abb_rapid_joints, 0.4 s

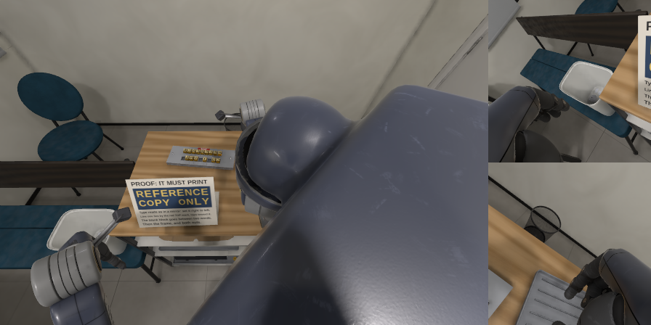R joints 80 18 -28 98 1 -79 13, 324 -574 176, -1 4 -100, 45 -89 -4, 16, tips 15 25 125, 15 69 126, 7 44 74, -10 40 66, -21 39 59. L joints -34 17 -6 108 -21 -95 33, 429 4 230, 0 0 -100, -100 0 0, 96, tips 15 12 123, 21 -106 124, 4 -106 125, -13 -107 122, -28 -104 102. Torso joints 720. Base. Head -62 54. Camera 67 -66 772, 27 -52 -81, -88 -47 0
T_ROB_R: MoveAbsJ [80.0,17.7,-28.1,98.1,1.4,-79.5,12.9], vmax, fine, tool0;
T_ROB_R: g_MoveTo 16.2;
T_ROB_R: Set_thumb [15.2,24.9,124.7];
T_ROB_R: Set_index [15.1,68.6,125.7];
T_ROB_R: Set_middle [6.6,43.7,73.8];
T_ROB_R: Set_ring [-9.6,40.1,65.9];
T_ROB_R: Set_little [-21.1,39.1,59.3];
T_ROB_L: MoveAbsJ [-33.7,17.1,-6.3,108.4,-21.1,-95.3,32.6], vmax, fine, tool0;
T_ROB_L: g_MoveTo 96.0;
T_ROB_L: Set_thumb [15.0,12.0,123.1];
T_ROB_L: Set_index [21.1,-105.7,124.2];
T_ROB_L: Set_middle [4.0,-106.2,125.3];
T_ROB_L: Set_ring [-12.6,-106.9,121.5];
T_ROB_L: Set_little [-28.2,-104.4,102.2];
Set_torso [720.1];
Set_base [0.0,0.0,0.0];
Set_head [-62.1,54.0];

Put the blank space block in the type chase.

T_ROB_R: MoveAbsJ [90.3,17.3,-21.4,92.9,10.6,-73.6,-5.7], vmax, fine, tool0;
T_ROB_R: g_MoveTo 15.9;
T_ROB_R: Set_thumb [15.3,25.0,124.7];
T_ROB_R: Set_index [15.5,68.3,125.9];
T_ROB_R: Set_middle [6.5,43.0,73.8];
T_ROB_R: Set_ring [-9.7,40.0,65.9];
T_ROB_R: Set_little [-21.3,39.6,58.9];
T_ROB_L: MoveAbsJ [-33.7,17.1,-6.3,108.3,-21.1,-95.2,32.5], vmax, fine, tool0;
Set_base [0.2,0.1,0.0];
Set_head [-61.9,54.0];
